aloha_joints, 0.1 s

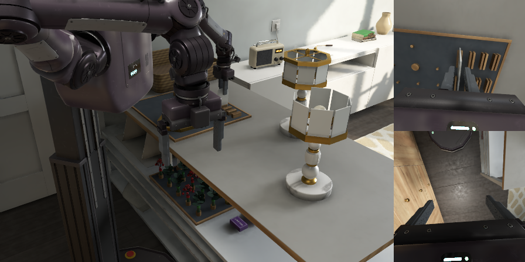R joints 160 54 -144 125 -77 33 -169, 383 -277 1161, 0 0 -100, 69 72 0, 110. L joints 75 83 -148 42 -25 44 -50, 179 787 842, 0 -1 -100, 79 -62 0, 20. Torso joints 807. Base. Camera 613 -943 1594, -27 83 -48, 95 31 -1
[1.313, 1.455, -2.577, 0.728, -0.430, 0.768, -0.868, 0.18, 2.784, 0.939, -2.519, 2.183, -1.341, 0.576, -2.957, 1.00, 0.807, 0.000, 0.000, 0.000]

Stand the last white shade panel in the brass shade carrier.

[1.078, 1.428, -2.402, 0.696, -0.345, 0.775, -0.800, 0.18, 2.786, 0.941, -2.520, 2.184, -1.342, 0.575, -2.958, 1.00, 0.807, 0.000, 0.000, 0.000]
